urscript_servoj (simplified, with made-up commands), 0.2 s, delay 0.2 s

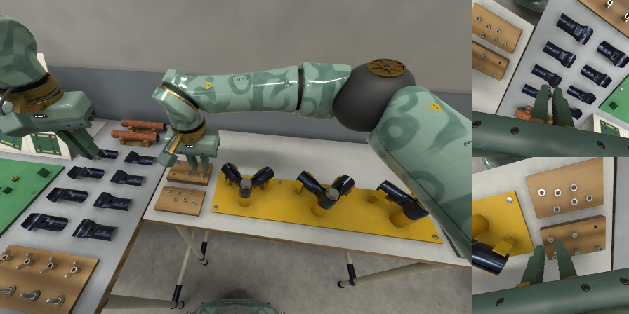R joints 104 -5 -98 79 -117 99 -119, 460 95 69, 3 -1 -100, 13 99 -1, 20. L joints 122 67 -101 118 -117 116 -160, 430 317 166, 0 0 -100, -15 99 0, 9. Torso joints 271. Base. Head 0 50. Camera 171 0 451, 64 0 -77, 0 -100 0
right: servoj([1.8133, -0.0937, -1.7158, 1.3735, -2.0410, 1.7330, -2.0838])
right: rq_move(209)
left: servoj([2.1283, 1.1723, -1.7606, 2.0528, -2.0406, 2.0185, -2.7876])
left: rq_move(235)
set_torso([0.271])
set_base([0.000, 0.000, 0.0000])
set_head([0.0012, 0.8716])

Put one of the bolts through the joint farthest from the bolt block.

right: servoj([1.7720, -0.1034, -1.7374, 1.3932, -2.0659, 1.6985, -2.0331])
left: rq_move(255)
set_base([0.000, 0.000, 0.0004])
